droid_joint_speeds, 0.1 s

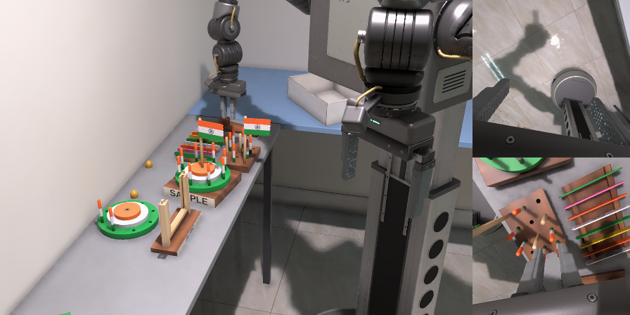R joints 34 105 -108 117 -17 -13 63, 99 -591 160, 1 1 -100, 45 -89 0, 20. L joints -41 137 44 104 -74 31 141, 495 394 506, 0 0 -100, 0 -100 0, 110. Torso joints 889. Base. Camera 1019 827 908, -49 -73 -47, -83 56 -2

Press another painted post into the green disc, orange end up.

[-0.10, -0.32, -0.21, -0.23, 0.31, -0.11, -0.06, 0.81, 0.01, -0.02, 0.00, 0.02, 0.00, -0.01, 0.00, 0.00, 0.001, 0.000, 0.000, 0.00]
